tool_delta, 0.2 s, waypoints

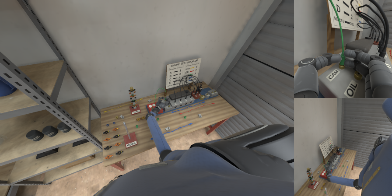R 235 922 799, 58 7 81, 81 -5 -58, 5, tips 0 -15 157, 15 11 159, -15 13 160. Base. Camera 1011, 0 75 66, 100 0 0

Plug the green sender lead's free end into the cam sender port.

R498500499500503500495t500507496i500496497m500494496 B500500500
